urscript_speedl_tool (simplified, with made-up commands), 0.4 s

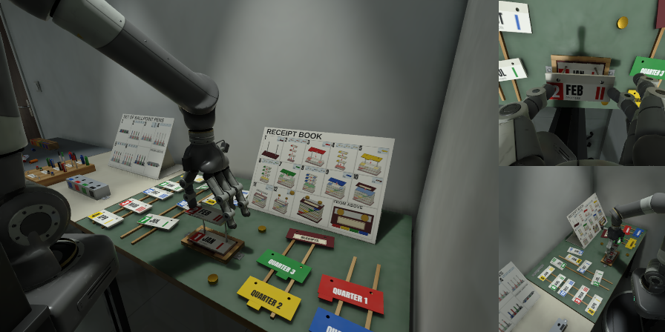R -117 322 571, 0 100 -1, 85 -1 -53, 94, tips 0 -61 176, 30 95 176, 0 57 178, -30 95 176. Base. Camera 449, -1 35 94, 100 3 0

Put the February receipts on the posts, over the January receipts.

speedl(in_tool([0.000, 0.000, 0.022, 0.00, 0.00, 0.00]), a=5)
rq_move(123)
set_thumb([0.000, 0.000, 0.000])
set_index([0.000, 0.000, 0.000])
set_middle([0.000, 0.000, 0.000])
set_ring([0.000, 0.000, 0.000])
set_base([0.000, 0.000, 0.000])
